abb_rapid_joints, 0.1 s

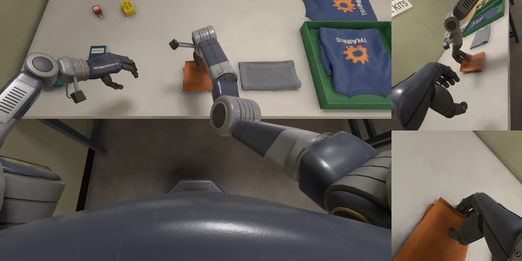R joints -28 54 32 27 -35 -49 19, 654 -12 41, -15 0 -99, 99 -1 -15, 30, tips 15 24 124, 21 69 125, 4 69 125, -13 70 122, -28 72 109. L joints -102 -60 82 87 109 -46 -65, 491 238 163, 18 -26 -95, -55 77 -31, 50, tips 15 -15 124, 21 -79 125, 4 -80 125, -13 -79 122, -28 -82 109. Torso joints 685. Base. Head 0 69. Camera 90 2 720, 36 0 -93, 0 -100 0
T_ROB_R: MoveAbsJ [-28.3,53.6,32.4,26.7,-35.3,-49.3,18.6], vmax, fine, tool0;
T_ROB_R: g_MoveTo 29.7;
T_ROB_R: Set_thumb [14.9,24.5,124.2];
T_ROB_R: Set_index [21.2,69.2,125.2];
T_ROB_R: Set_middle [4.4,69.2,125.3];
T_ROB_R: Set_ring [-12.5,69.7,121.6];
T_ROB_R: Set_little [-27.6,71.9,109.3];
T_ROB_L: MoveAbsJ [-101.8,-60.5,82.0,87.2,109.3,-46.2,-64.9], vmax, fine, tool0;
T_ROB_L: g_MoveTo 49.7;
T_ROB_L: Set_thumb [15.0,-14.7,123.9];
T_ROB_L: Set_index [21.1,-79.3,125.4];
T_ROB_L: Set_middle [4.1,-79.5,125.4];
T_ROB_L: Set_ring [-12.8,-79.4,121.8];
T_ROB_L: Set_little [-27.9,-82.1,109.4];
Set_torso [684.9];
Set_base [0.0,0.0,0.0];
Set_head [-0.1,68.7];

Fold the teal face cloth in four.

T_ROB_R: MoveAbsJ [-28.5,53.3,32.4,27.2,-35.0,-49.0,17.9], vmax, fine, tool0;
T_ROB_R: g_MoveTo 32.1;
T_ROB_R: Set_thumb [14.9,22.5,124.2];
T_ROB_R: Set_index [21.2,70.2,125.2];
T_ROB_R: Set_middle [4.4,71.2,125.3];
T_ROB_R: Set_ring [-12.5,71.7,121.6];
T_ROB_R: Set_little [-27.6,72.1,109.3];
T_ROB_L: g_MoveTo 50.0;
T_ROB_L: Set_thumb [14.7,-15.0,123.9];
T_ROB_L: Set_index [21.1,-79.5,125.4];
T_ROB_L: Set_middle [4.1,-79.7,125.4];
T_ROB_L: Set_ring [-12.7,-79.3,121.8];
T_ROB_L: Set_little [-27.8,-82.3,109.3];
